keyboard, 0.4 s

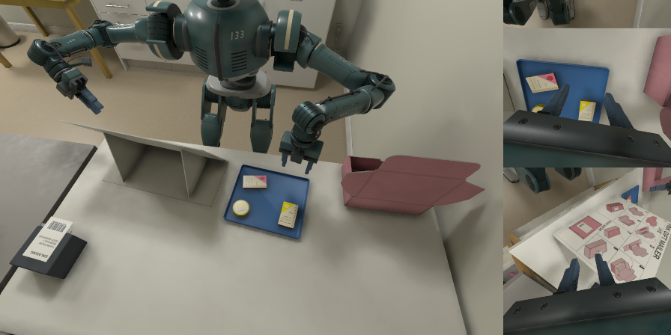R -533 559 615, 57 70 -42, 68 -69 -23, 30. L 131 621 413, 0 100 0, 92 0 -39, 64. Base. Camera 738, -1 83 55, 100 1 0

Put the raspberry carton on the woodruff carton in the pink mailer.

L> a60 f1 s2 e41
